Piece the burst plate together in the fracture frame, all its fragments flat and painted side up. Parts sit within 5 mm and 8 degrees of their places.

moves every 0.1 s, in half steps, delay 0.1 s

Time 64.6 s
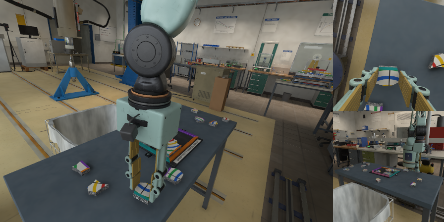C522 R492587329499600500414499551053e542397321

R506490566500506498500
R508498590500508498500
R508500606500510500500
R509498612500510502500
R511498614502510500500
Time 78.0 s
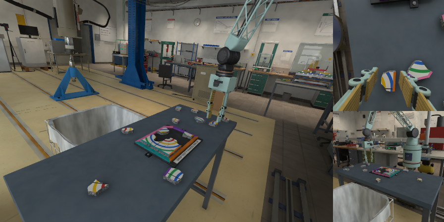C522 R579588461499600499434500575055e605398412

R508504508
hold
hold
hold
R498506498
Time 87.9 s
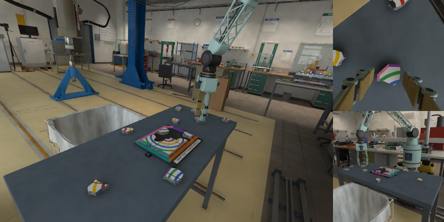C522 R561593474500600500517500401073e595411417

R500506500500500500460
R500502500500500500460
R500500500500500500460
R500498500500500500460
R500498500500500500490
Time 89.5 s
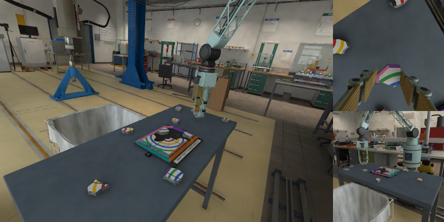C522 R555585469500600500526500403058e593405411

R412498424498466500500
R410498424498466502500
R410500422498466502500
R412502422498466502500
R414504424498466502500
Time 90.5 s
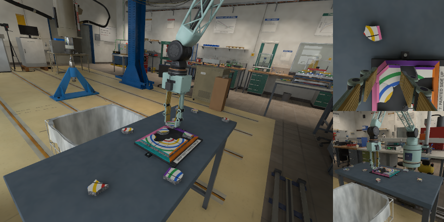C522 R513587432501600501573500432058e564406387

hold
hold
R500498502
R500498502500500498500
R500498500
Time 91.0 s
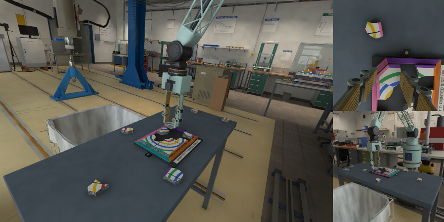C522 R513588432499600500574500432058e565406387

R500500498
R498504498
R498508500
R500512500
R500514500
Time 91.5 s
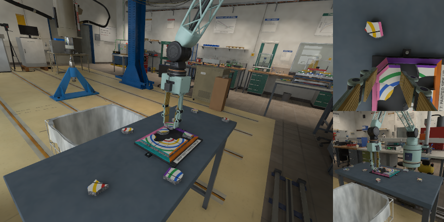C522 R513589432500600500574500432058e564407388

R498514498
R498512498
R500508498
R500506500
R500504500
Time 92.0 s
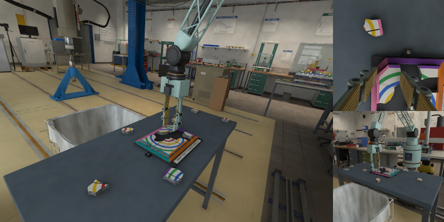C522 R512592432500600500574500432058e562410389

R500504500500500500510
R500502500500500500505
hold
hold
hold
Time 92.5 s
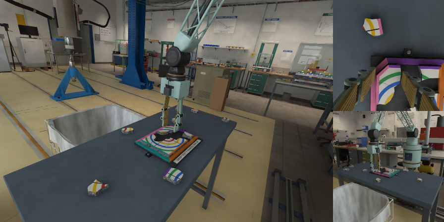C522 R512593432500600500574500433063e562410389

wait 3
R500490500
R500478500
R502464506500496500500
R504458516500490500506
R509468542500476500500
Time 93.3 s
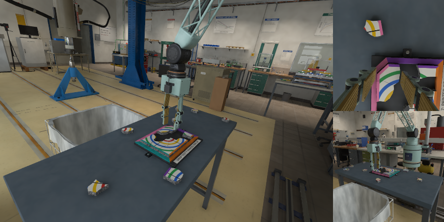C522 R513589432500600500575500433063e563407388

R514488568500460500500
R518500594498444500500
R524502605498434500500
R525500609500432500500
R525500609502432500500
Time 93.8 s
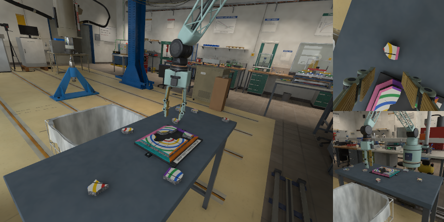C522 R517585451500600499595499469069e570410397

R525500611504432502500
R525502613504432502500
R527502613504430502500
R525502615504430500500
R527504613504430500500
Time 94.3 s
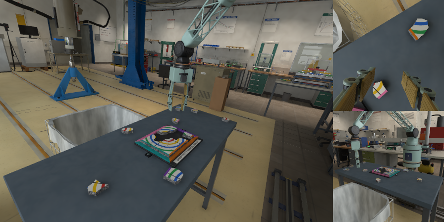C522 R523585481500600498594501533069e577421413

R525510613504430502500
R524514607504434502500
R520516594504444502500
R512516568506458502500
R509512540506476502500
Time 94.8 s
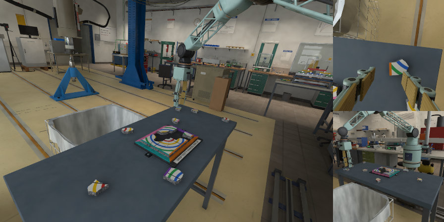C522 R530587510500600497558502582069e583439428

R502506518506490500500
hold
hold
R500498498502500500500
hold
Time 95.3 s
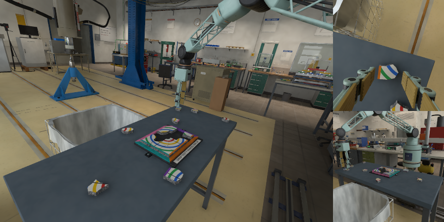C522 R531589515500600500548500588069e584442430

hold
R500506500
R502514498
R502522498
R502524498
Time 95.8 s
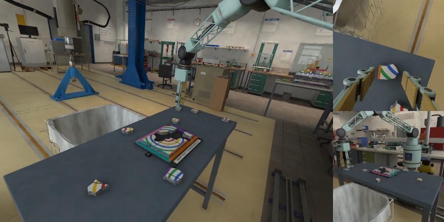C522 R531590515500600500548500588069e584442430

R502522498
R500518500
R500510500
R500504500500500500460
R500500500500500500460
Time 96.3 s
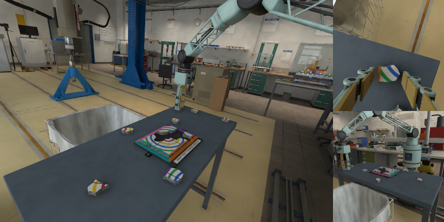C522 R531595515500600500548500588069e583445431

R498500502500500500460
R500502500500500500460
R500500500500500500460
R500500500500500500490
R500500500500500500490
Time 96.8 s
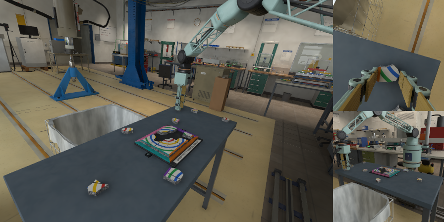C522 R531595515500600500548500588054e583445431

R500492500500500500490
R500482500
R500464500
R500452496500498500500
R499456478500490500500
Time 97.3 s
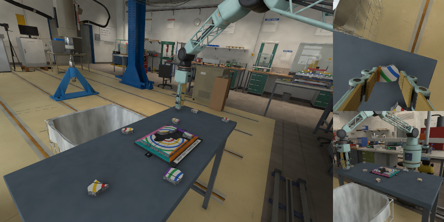C522 R531590515500600500547500588054e583443430

R499472454500482500500
R498488422500470500500
R498494392498458498500
R499496372498450498500
R499496366496448498500
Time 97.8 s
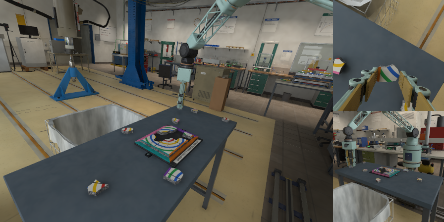C522 R531585496499600502522498598054e583427421

R499498364494446496500
R499498364494446496500
R499500364494446496500
R499498364494446498500
R497498364494446498500
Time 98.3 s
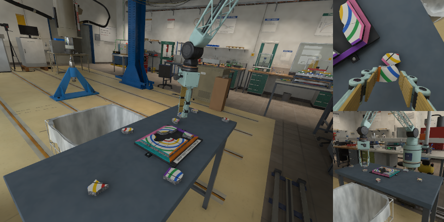C522 R531585459499600502472498596054e579409404

R499500364494446498500
R497502366496446498500
R497506370496448496500
R497508386494456496500
R498510410494464498500
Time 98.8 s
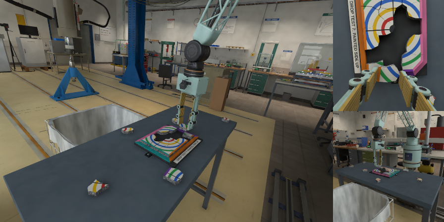C522 R530586423500600503430498571054e572398386

R499506444494478498500
R499502472496488500500
R500502492
hold
hold
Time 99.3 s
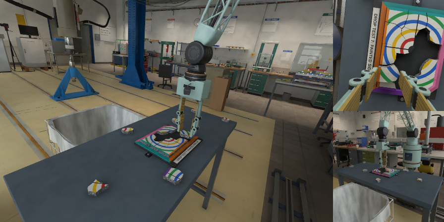C522 R530587412500600501419500559054e569396380

hold
R498500500
R498504498
R498506500
R500506500
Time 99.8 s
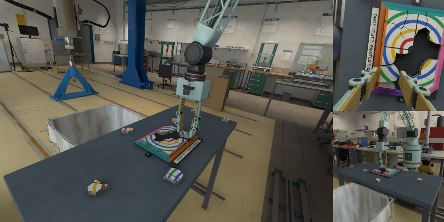C522 R530588412500600500420500559054e569396380

R500508500
R500510500
R500512500
R502510500
R500510500
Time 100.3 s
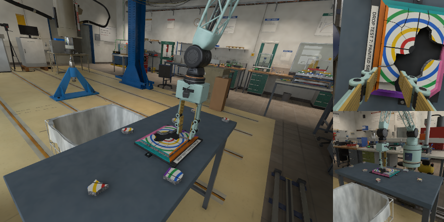C522 R530591412500600500420500560054e567398381

R500510500
R500508500
R500506500500500500510
R500500500500500500505
hold
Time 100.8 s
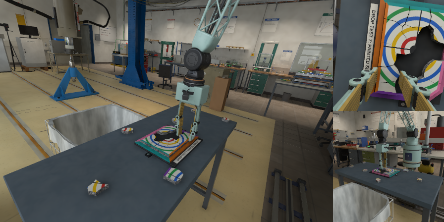C522 R530593412500600500420500560055e566400382

hold
hold
hold
hold
hold
hold
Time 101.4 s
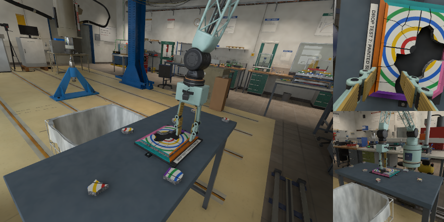C522 R530593412500600500420500560060e566400382

hold
R500492500
R500480498
R500464492
R496458484500500500510
R487470460500498500500
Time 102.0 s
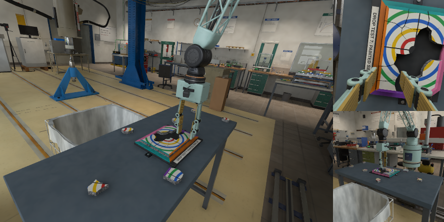C522 R530589412500600500420500560060e568397380

R480488430500496498500
R474498403500494498500
R469498387498492500500
R467500379498492500500
R467504377498492500500
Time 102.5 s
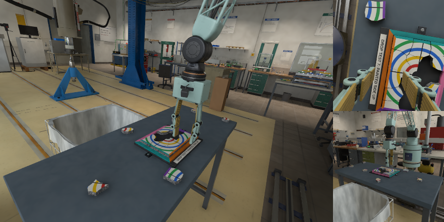C522 R525585391500600501417499556070e564392366

R467506377498492500500
R469510381496490500500
R474516395496492500500
R478516414496494500500
R487512446
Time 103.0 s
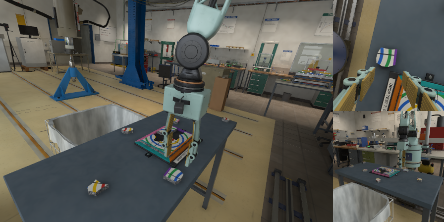C522 R516587360500600502413499550070e553391344

R493508474
R498504492
hold
hold
hold
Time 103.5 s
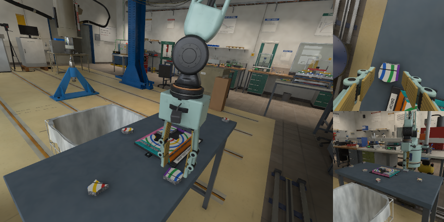C522 R514589352500600501413500548070e550392339

R500506500
R500514500
R498520502
R498522502
R500522500
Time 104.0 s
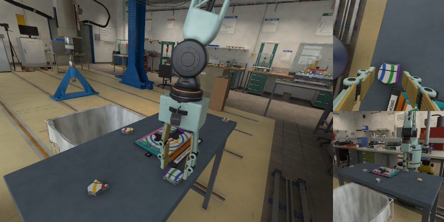C522 R514591352500600500413500548070e549394340

R502518498
R500510500
R500504500500500500460
R500502500500500500460
R500500500500500500460
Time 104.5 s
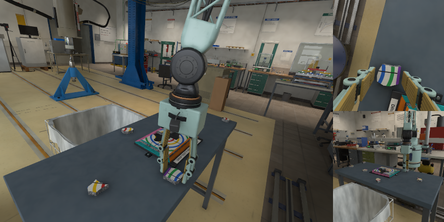C522 R514595352500600500413500548070e546397341

R500500500500500500460
R498500500500500500460
R500500500500500500490
R500500500500500500490
R500492500500500500490
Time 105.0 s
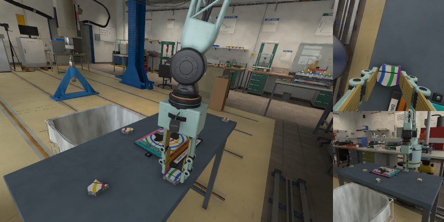C522 R514595352500600500413500548055e546397341

R500482500
R500464502
R500452506500502500500
R504456520500514500500
R505472542500530500500
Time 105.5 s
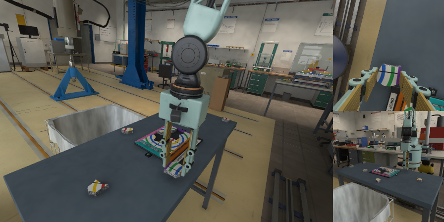C522 R514587353500600500413500550055e550392340

R510490576500552500500
R512496604500570500500
R517498622500582500500
R517498630502588500500
R519500632504590500500
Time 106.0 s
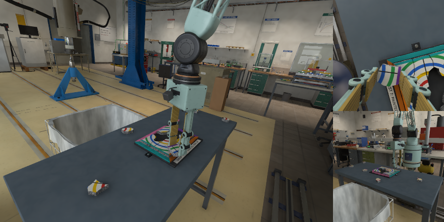C522 R518585378500600498457502590055e558392355

R519500634504590500500
R517502632506588500500
R517506628506586498500
R515508612506576498500
R512508592504560500500
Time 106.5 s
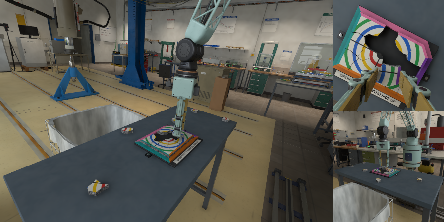C522 R522586412501600498537502593055e565397377

R507506556506538500500
R503504528506520500500
R500500508
hold
R500498498
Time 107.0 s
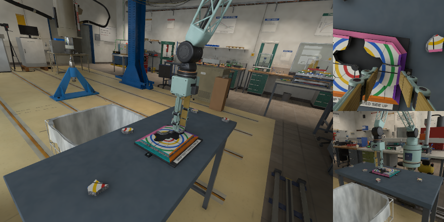C522 R523588423500600500559500580055e568401385

hold
hold
R500500500
R500502498
R500504498
R500506500
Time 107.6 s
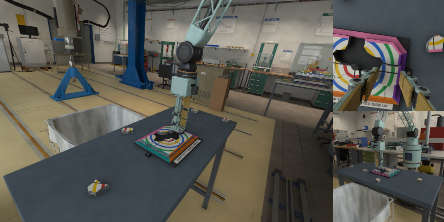C522 R523588423500600500559500581055e568401385

R500508500
R500510500
R500510500
R500512500
R500510500
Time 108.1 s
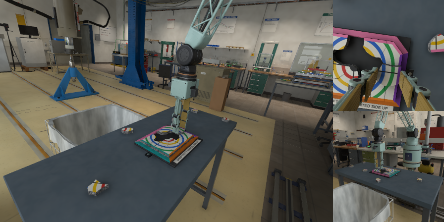C522 R523591423500600500559500581055e566403385

R500510500
hold
R500504500500500500510
R502502500500500500505
hold
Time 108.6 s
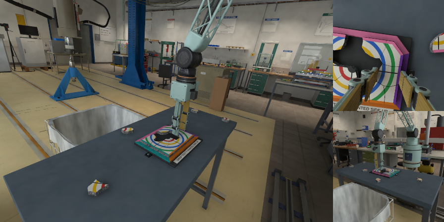C522 R523593423500600500559500581057e565404386

R500500500
hold
hold
hold
R500490498
R500478500
